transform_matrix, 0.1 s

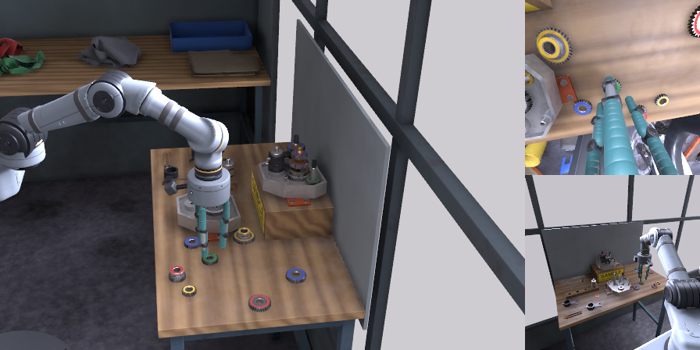R 629 -275 51, 0 1 -100, 55 -84 -1, 48. Base. Camera 519 -1633 1020, 15 86 -49, 99 -16 2
matrix: 0.836 0.548 -0.003 0.629 0.548 -0.836 0.006 -0.275 0.001 -0.006 -1.000 0.051; gripper: 0.048
base: 0.000 0.000 0.000

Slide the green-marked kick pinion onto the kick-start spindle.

matrix: 0.836 0.549 0.002 0.630 0.549 -0.836 0.001 -0.275 0.002 0.001 -1.000 0.040
